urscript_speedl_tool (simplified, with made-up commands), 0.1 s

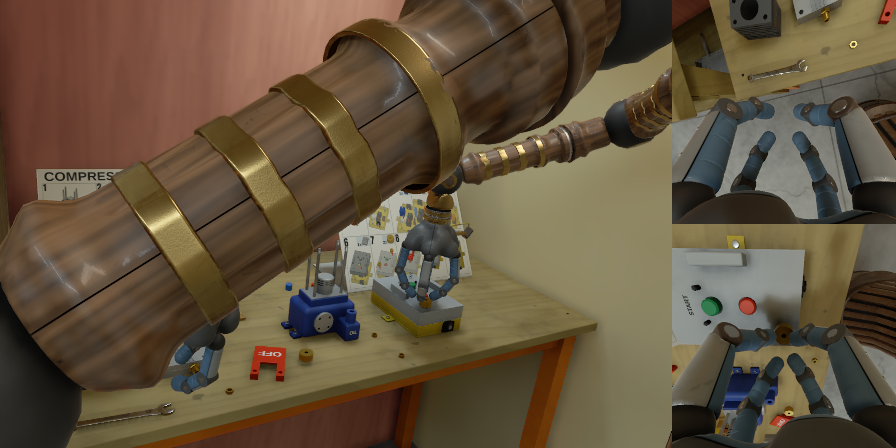R 265 492 1130, 0 100 1, -25 0 -97, 30, tips 0 -28 178, 25 -2 177, -2 22 176, -23 9 176. L -198 437 651, -34 91 23, 53 -2 85, 43, tips 0 31 178, 31 0 179, 0 -31 179, -31 0 179. Camera 601, 3 29 96, 99 -11 0

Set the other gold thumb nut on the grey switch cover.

right: speedl(in_tool([-0.091, 0.142, -0.015, 0.00, 0.01, 1.07]), a=5)
right: rq_move(208)
right: set_thumb([0.000, -0.009, 0.000])
right: set_index([0.018, 0.010, 0.009])
right: set_middle([0.009, 0.026, 0.009])
right: set_ring([-0.020, -0.030, 0.010])
left: speedl(in_tool([0.000, 0.000, 0.000, 0.00, 0.00, 0.00]), a=5)
left: rq_move(199)
left: set_thumb([0.000, 0.000, 0.000])
left: set_index([0.000, 0.000, 0.000])
left: set_middle([0.000, 0.000, 0.000])
left: set_ring([0.000, 0.000, 0.000])
